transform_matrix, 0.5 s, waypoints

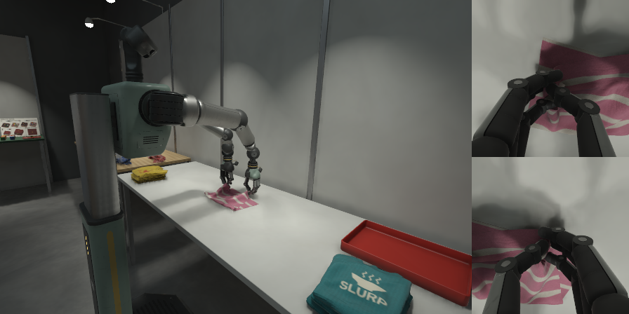R 653 -89 39, -1 0 -100, 23 -97 0, 1, tips 0 -12 144, 23 -7 141, 0 7 147, -23 -3 144. L 606 82 56, -1 0 -100, 3 -100 0, 0, tips 0 3 142, 23 7 141, 0 -13 149, -23 8 141. Base. Camera -274 -970 533, 65 72 -22, 74 -67 1
right matrix: 0.972 0.234 -0.010 0.653 0.234 -0.972 -0.004 -0.089 -0.011 0.002 -1.000 0.039; gripper: 0.001; thumb: 0.000 -0.012 0.144; index: 0.023 -0.007 0.141; middle: 0.000 0.007 0.147; ring: -0.023 -0.003 0.144
left matrix: 1.000 0.026 -0.005 0.606 0.026 -1.000 -0.002 0.082 -0.005 0.002 -1.000 0.056; gripper: 0.000; thumb: 0.000 0.003 0.142; index: 0.023 0.007 0.141; middle: 0.000 -0.013 0.149; ring: -0.023 0.008 0.141
base: 0.000 0.000 0.000

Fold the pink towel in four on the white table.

right matrix: 0.975 0.221 -0.015 0.646 0.221 -0.975 -0.003 -0.089 -0.015 0.000 -1.000 0.051; gripper: 0.000; thumb: 0.000 0.008 0.133; middle: 0.000 -0.008 0.141; ring: -0.023 -0.011 0.140
left matrix: 1.000 0.026 -0.006 0.607 0.026 -1.000 -0.002 0.082 -0.006 0.002 -1.000 0.055; thumb: 0.000 -0.013 0.132; index: 0.023 0.007 0.140; middle: 0.000 0.007 0.140; ring: -0.023 0.009 0.141
